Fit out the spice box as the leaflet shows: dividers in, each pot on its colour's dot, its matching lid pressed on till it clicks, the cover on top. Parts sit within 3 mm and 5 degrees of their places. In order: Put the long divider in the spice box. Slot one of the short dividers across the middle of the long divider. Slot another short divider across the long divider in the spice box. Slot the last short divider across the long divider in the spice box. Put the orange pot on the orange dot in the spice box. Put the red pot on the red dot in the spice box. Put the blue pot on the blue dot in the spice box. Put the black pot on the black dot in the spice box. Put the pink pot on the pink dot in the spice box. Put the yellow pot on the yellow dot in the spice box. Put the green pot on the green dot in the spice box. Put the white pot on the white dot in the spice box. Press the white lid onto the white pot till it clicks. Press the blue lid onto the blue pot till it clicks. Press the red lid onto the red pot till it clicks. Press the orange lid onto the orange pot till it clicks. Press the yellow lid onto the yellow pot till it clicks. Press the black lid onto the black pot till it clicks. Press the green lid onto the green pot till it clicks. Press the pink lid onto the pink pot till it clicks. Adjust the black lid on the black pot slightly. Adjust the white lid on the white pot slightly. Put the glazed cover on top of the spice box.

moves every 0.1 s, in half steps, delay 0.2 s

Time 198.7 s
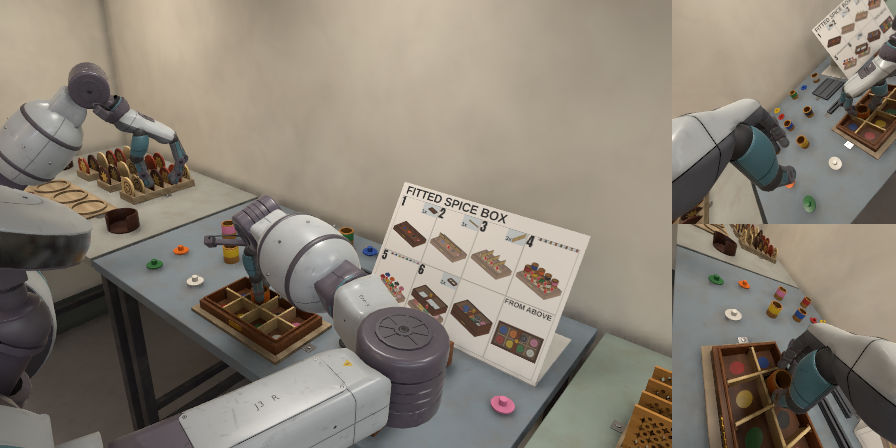C525 R456660510500600502496498600034t522531653i533587655m509585654e517610384 L399609550499600500413499451036t521470653i530414655m506414654e297630511

R500500500500496500500t500502500i500499500m500499500
Rt500499500i500501500m500501500
hold
Rt500499500i500501500m500501500
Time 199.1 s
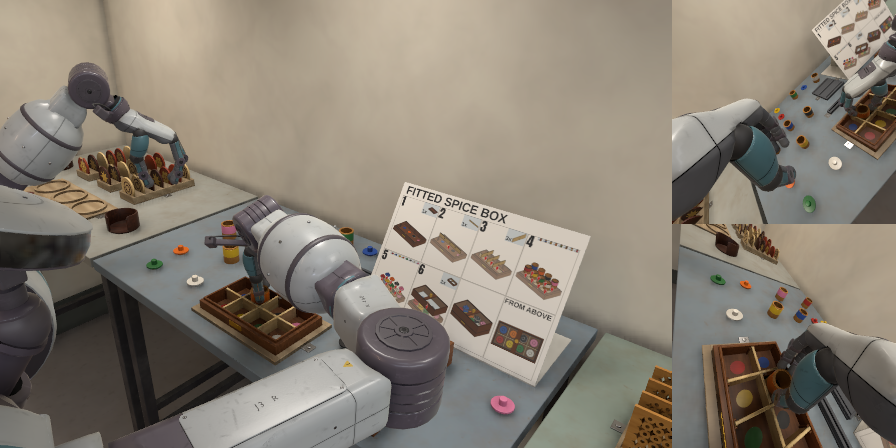C525 R456660510500600502494498600037t522530654i534588655m509586655e517610384 L399609550499600500413499451036t521470653i530414655m506414654e297630511

Rt500499500i500501500m500501500
Rt500497500i500503500m500503500
Rt500493500i500507500m500507500
R500498500t500493500m500507500 L501500502t500502500i500498500m500498500
R500484500500502500500i500503500 L510500513t500506500i500494500m500494500
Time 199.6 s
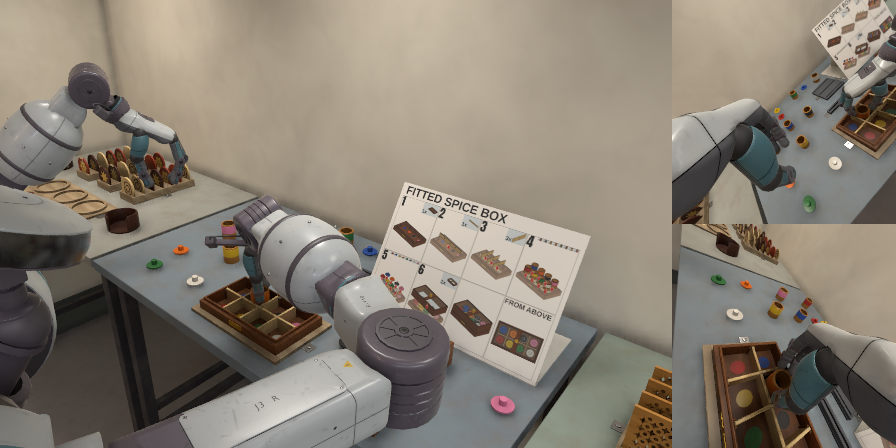C525 R456660510500600502494498600041t521528654i534590655m509588655e517610384 L399609550499600500413499451036t521470653i530414655m506414654e297630511

R502466499 L520500527t500508500i500492500m500492500
R505440496500502500500e500462497 L536500548
R514424492e504452489 L548500564500502500500
R536416481 L559498578500504500500
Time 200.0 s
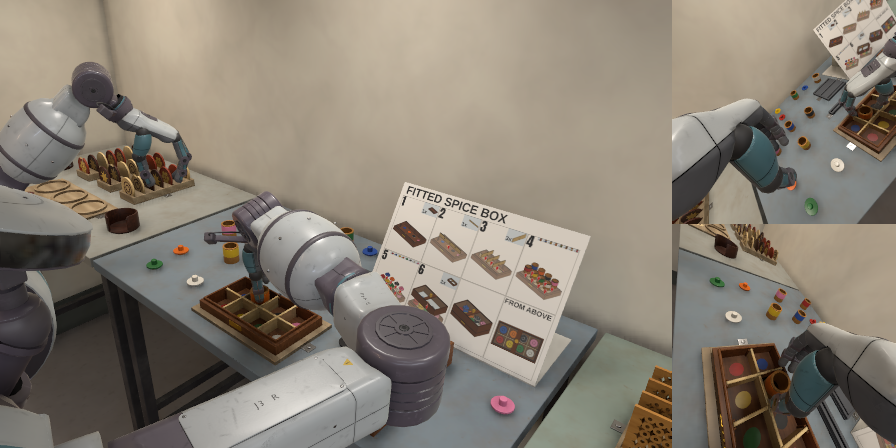C525 R457656510500600502495498600052t521522654i534595655m509594655e517607384 L402609553499600500413499451048t521476653i530408655m506407654e298626513

R559426468 L565500586502504499500
R580444457 L568500591502506499500
R591464452497500500500e532488433 L570500590502506499500
R598484447e533496428 L568500591502506499500
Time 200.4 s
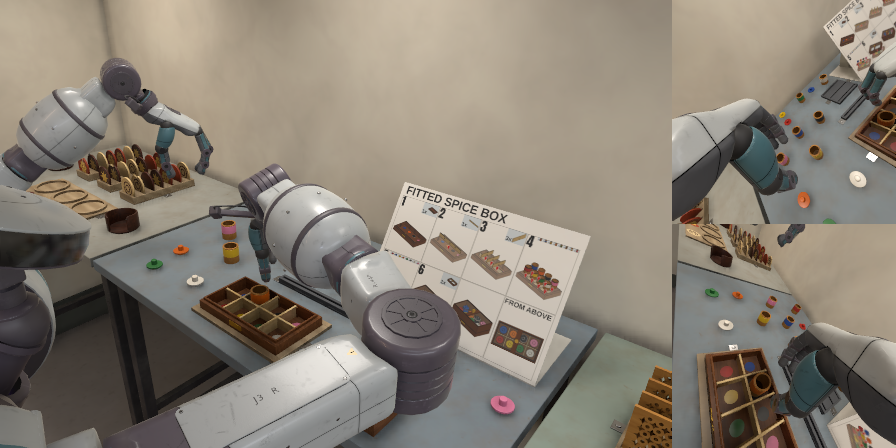C525 R465640506501600502495498600052t521522654i534594655m509594655e522600376 L413609570499600499411498454052t521478653i530406655m506406654e306613519

R599492446e532504423 L568500591503506498500
R599500446498500501500e529512426 L568498594503506498500
R598502447e526514428 L568498591502506499500
R591506452e520514437 L568502591503506500500
